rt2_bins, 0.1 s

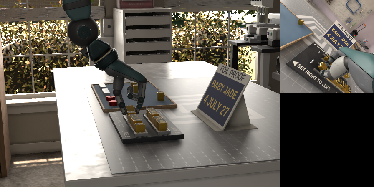R 71 -552 47, 0 0 -100, -1 -100 0, 7, tips 16 31 124, 16 61 125, 7 45 63. Base. Camera -1083 -364 348, 96 -18 -22, -19 -98 -2

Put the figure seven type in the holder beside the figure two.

0 127 128 128 128 128 128 255 128 128 128 128 128 128 128 128 128 128 128 128
